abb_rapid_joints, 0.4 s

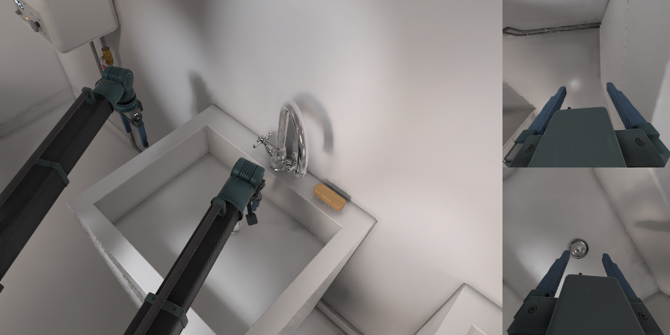R joints -18 187 210 9 -80 -34, 835 130 101, 11 20 -97, 78 -62 -3, 64. L joints 28 235 210 0 -90 -28, 796 571 95, 0 0 -100, 0 -100 0, 80. Torso joints 560. Camera 422 -273 1048, 45 41 -79, 69 -73 2
T_ROB_R: MoveAbsJ [-18.5,187.2,209.6,8.8,-80.1,-33.7], vmax, fine, tool0;
T_ROB_R: g_MoveTo 64.0;
T_ROB_L: MoveAbsJ [28.2,234.9,210.4,0.0,-89.9,-28.2], vmax, fine, tool0;
T_ROB_L: g_MoveTo 80.0;
Set_torso [559.6];

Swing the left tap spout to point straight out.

T_ROB_R: MoveAbsJ [-13.0,171.8,193.9,22.8,-69.3,-43.9], vmax, fine, tool0;
